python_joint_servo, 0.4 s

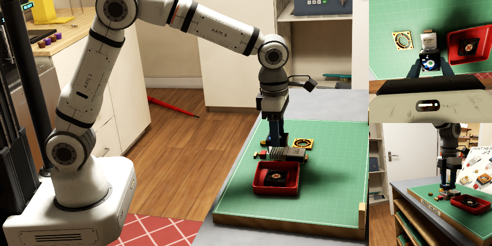R joints 0 24 95 0 61 15, 601 -3 91, 0 0 -100, -25 -97 0, 49. Torso joints 394. Camera 549 -1164 685, -14 90 -42, 99 9 -12
arm.servo_j([0.004, 0.421, 1.652, -0.005, 1.066, 0.254])
arm.gripper.move(0.049)
torso.move(0.394)

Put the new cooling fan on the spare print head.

arm.servo_j([0.004, 0.431, 1.665, -0.005, 1.042, 0.254])
arm.gripper.move(0.039)
